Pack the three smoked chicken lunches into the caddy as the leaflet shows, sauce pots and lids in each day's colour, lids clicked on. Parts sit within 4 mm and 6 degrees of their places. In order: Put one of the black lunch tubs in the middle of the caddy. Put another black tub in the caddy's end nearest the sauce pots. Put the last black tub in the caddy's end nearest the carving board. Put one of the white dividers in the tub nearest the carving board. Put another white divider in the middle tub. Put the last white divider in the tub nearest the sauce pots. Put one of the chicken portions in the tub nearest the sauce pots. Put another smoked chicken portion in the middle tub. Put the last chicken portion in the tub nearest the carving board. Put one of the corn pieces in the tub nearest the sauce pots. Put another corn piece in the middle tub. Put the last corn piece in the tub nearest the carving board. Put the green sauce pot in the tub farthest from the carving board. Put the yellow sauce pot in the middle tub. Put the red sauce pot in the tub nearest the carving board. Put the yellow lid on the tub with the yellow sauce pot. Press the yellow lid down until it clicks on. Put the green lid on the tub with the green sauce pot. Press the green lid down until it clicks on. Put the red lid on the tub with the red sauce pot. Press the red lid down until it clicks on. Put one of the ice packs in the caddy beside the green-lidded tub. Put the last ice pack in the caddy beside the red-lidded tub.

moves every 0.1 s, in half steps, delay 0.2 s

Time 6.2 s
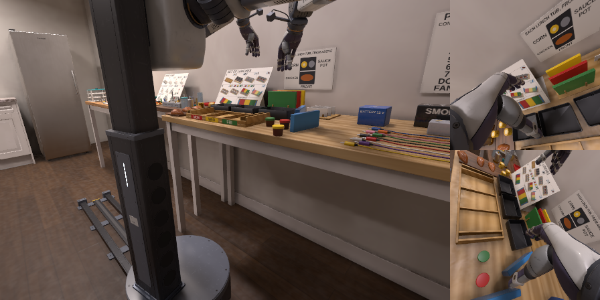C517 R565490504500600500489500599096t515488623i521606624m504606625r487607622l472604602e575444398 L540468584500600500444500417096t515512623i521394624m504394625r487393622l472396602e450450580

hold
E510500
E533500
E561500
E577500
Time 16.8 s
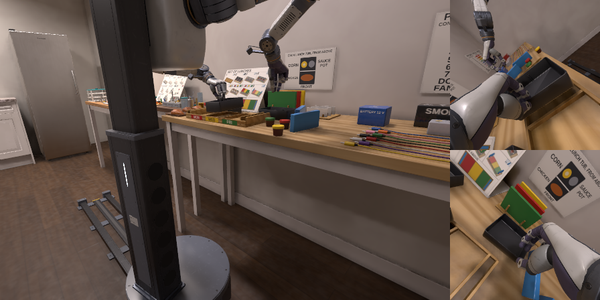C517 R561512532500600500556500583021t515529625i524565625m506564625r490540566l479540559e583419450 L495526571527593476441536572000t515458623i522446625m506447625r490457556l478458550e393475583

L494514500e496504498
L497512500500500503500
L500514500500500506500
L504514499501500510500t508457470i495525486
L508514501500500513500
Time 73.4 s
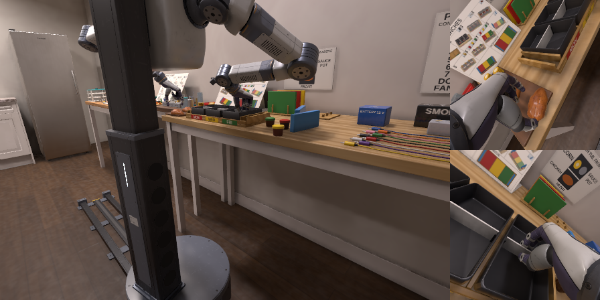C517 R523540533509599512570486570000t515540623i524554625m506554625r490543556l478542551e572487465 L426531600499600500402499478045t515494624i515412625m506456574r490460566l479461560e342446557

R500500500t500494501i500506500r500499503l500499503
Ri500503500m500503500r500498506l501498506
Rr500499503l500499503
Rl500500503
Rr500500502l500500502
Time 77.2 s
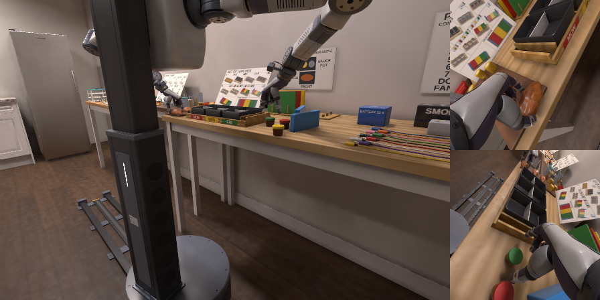C517 R551532502500600500444500583066t515492624i517604625m506543581r490540566l478539560e582448412 L426543600499600500402499478034t515487625i515420625m506455563r490458556l478458551e344451560

hold
Rt500508502i499492502 L500500500
Rt500518502i499483502 L506480495
Ri500484501 L515454490500502500500
Rt500512500i500489500 L539432477502506499500
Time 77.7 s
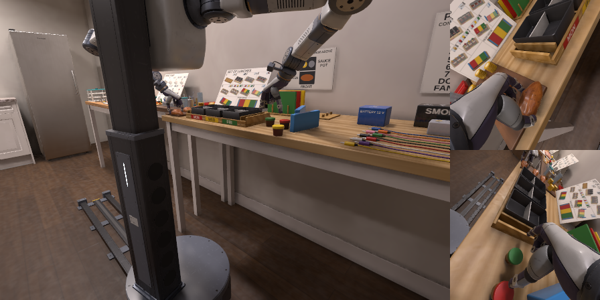C517 R551532502500600500444500583069t515490623i515604624m506543575r490540566l478539560e582448412 L426543600499600500402499478034t515487625i515420625m506455563r490458556l478458551e344451560

R502500499t500506500 L563426459500510500500t501487497i501511498r500499499
Rt500506500i500495500m500500499l500500499 L584436444500512500500t500491498i500508499
Rm501500500l501500500 L582460448500510500500t499504502i498495503m500501512r500502510l501503509
Ri500496500 L549486468t499506503i498494503
Rt501506500i501495500m500500499r500500499l500500499 Lt499504503i499496503
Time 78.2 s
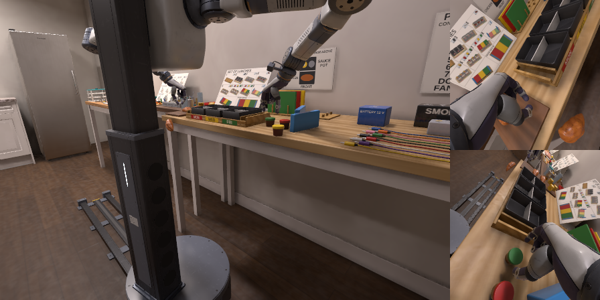C517 R551532502500600500444500583041t515509625i515586626m506543574r490540566l478539560e582448412 L437528593499600500401499484000t517464621i517443622m506455563r490457556l478458551e344449560

Rt500499500i500499500m499500500r500501500l500499500 L497500500t500498501i500502501
Rt500499500r500500501 Lt499495500i500504500
Rr500500501l500500501 L500500500t499494500i500506500
Li500506500
Lt500496500i501505500
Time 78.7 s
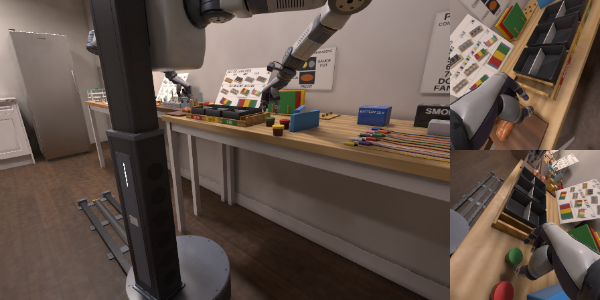C517 R551531502500600500444500583035t515512625i515581626m506543574r490540566l479539560e582448412 L443526589499600500401499486004t515467624i516439626m506456575r490460566l479461560e346451563

Lt500496500i501506500
Lt500496500
Lt500496500i500504499
Lt501496499i501506498m500500499
Lt501489496i502512496m500500497r500500498l500499498
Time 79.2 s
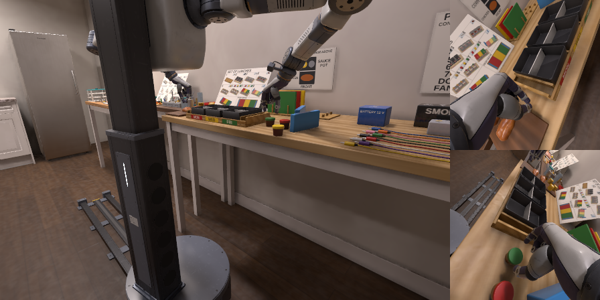C517 R551532502500600500444500583036t515511625i515582626m506543574r490540566l478539560e582448412 L444526589500600500401500486000t515461624i517447626m506456575r490460566l479461560e347451563

Lt501495498i501506498r500500497l501500497
R500486500 L487500503t500499499i500503499r500500498l501500498
R500454500 L459500511500498500500t500511501i499488502m500501500l501500500
R504426483 L426500521500494500500t500525500i498471502m500500502r500500502l500500502
R510414450 L397500530500492500500t500530500i498467501
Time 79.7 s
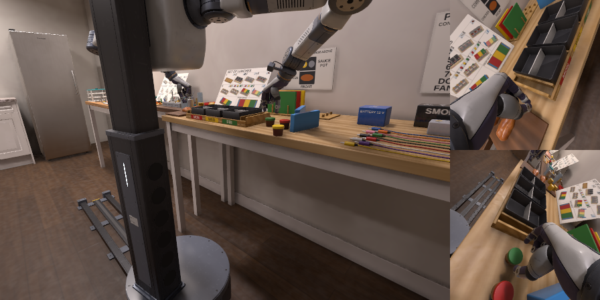C517 R551531502500600500443500583036t515511625i515582626m506543574r490540566l478539560e581448411 L443526589499600500401499486000t515461625i517451625m506456572r490460564l479461557e346451562

R518430411 L377500535500492500500i499474498m500500502r500500502
R525462381 L370498535500490500500l500500501
R532490362e392506371 L367500538500490500500
R532504359e385508388 L371502540500492500500
R532504359e380508403 L374514540500490500500
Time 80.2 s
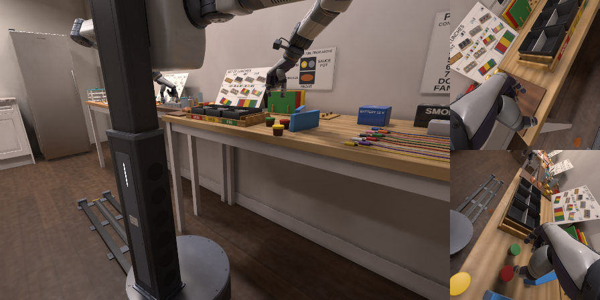C517 R555514487500600501444500583036t515511625i515582626m506543574r490540566l478539560e569446389 L417526597499600500402499479041t514492625i515416626m506457574r490460566l479461559e337440550

R534504358e381502420 L377536537500486500500
R534502355e388498438 L391566530498482504500
R532502356e399498453 L416594522498478507500e500514503
R532504356e409498465 L438614514497476508500e506522516
R535504357e425496474 L452620512497476508500e526540549
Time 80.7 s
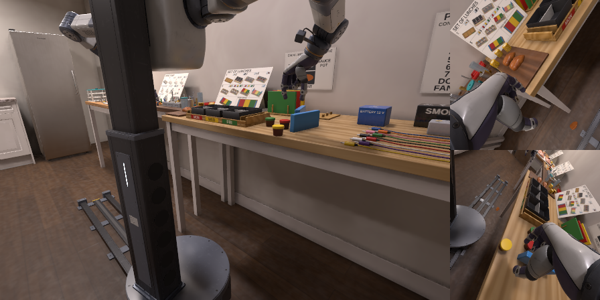C517 R563514451500600501444499583036t515511625i515582626m506543574r490540566l478539560e539447365 L385533606499600500405499468043t514493625i515414626m506457574r490460566l479461560e333437543

R531504370e446496486 L467604507497482508500e520526536
R525502397 L479570503498488507500e521524534
R520502422 L490536501498492504500e513512518
R518502432 L494522500e509508513
R517504428 L496520501500496503500e507510508
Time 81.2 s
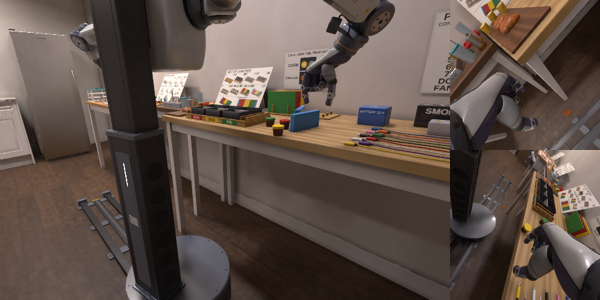C517 R570514418500600501444499583036t515511625i515582626m506543574r490540566l478539560e521447359 L373559608494600496413493452043t514493625i515414626m506457574r490460566l479461560e338446552

R523502401 L497512503e504506505
R529502375 Le501502502
R530502363
R530502372
R523502401
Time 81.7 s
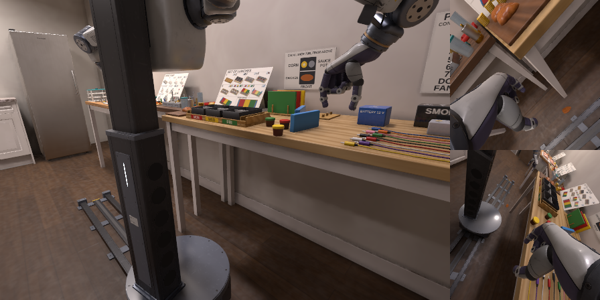C517 R576515395500600501444499583036t515511625i515582626m506543574r490540566l478539560e518446358 L372563608492600495414491449043t514493625i515414626m506457574r490460566l479461560e340448554

R516502433
R508500469
R502500490
hold
hold
